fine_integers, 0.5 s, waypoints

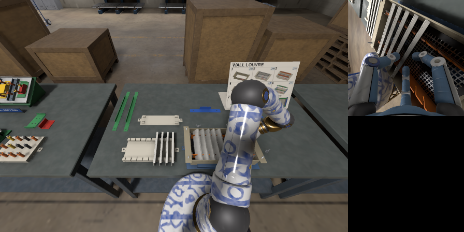R 385 -140 934, 0 74 -68, -2 -68 -74, 32, tips 0 -24 147, 20 12 147, -21 12 146. Base. Head 0 49. Camera 19 150 1546, 66 0 -75, 0 -100 0
38511,-14007,93439,-23136,244,161,3160,0,-2368,14669,2040,1185,14680,-2098,1191,14639,0,0,0,18,8504

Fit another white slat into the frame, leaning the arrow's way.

38234,-2772,95458,-26163,201,123,3179,0,-2409,14653,2030,1239,14681,-2113,1188,14634,3,9,1,25,8504
